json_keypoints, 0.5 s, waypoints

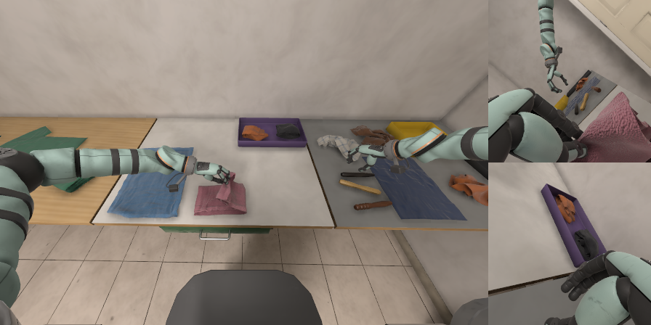R 498 -415 976, 3 1 -100, 86 51 3, 32, tips 13 17 104, 17 61 105, 3 62 105. L 439 69 956, 2 -50 -87, -1 87 -50, 2, tips 12 -31 104, 18 -45 106, 3 -46 106. Base. Head 0 45. Camera 107 -1 1437, 66 0 -75, 0 -100 0
{"right": {"points": [494.2, -416.9, 1096.4, 475.7, -428.4, 975.6, 520.1, -401.8, 977.3], "thumb": [12.9, 17.1, 104.1], "index": [17.4, 61.5, 105.0], "middle": [3.4, 61.6, 105.2]}, "left": {"points": [436.8, 128.7, 1059.8, 438.7, 78.3, 950.4, 438.9, 59.4, 961.2], "thumb": [12.5, -31.1, 104.2], "index": [18.2, -44.7, 106.3], "middle": [2.5, -46.1, 106.5]}, "base": [0.0, 0.0, 0.000], "head": [-0.001, 0.787]}

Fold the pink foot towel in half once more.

{"right": {"points": [494.3, -416.8, 1096.4, 475.6, -428.3, 975.6, 520.1, -401.7, 977.4], "thumb": [12.8, 17.2, 104.1], "index": [17.3, 62.3, 105.1], "middle": [3.7, 61.7, 105.4]}, "left": {"points": [436.9, 185.2, 1031.3, 438.6, 125.3, 926.8, 438.8, 108.9, 938.2], "thumb": [18.5, -71.1, 79.2], "index": [13.9, -13.3, 87.1], "middle": [4.6, -29.9, 96.8]}, "base": [0.1, 0.1, 0.000], "head": [-0.002, 0.788]}
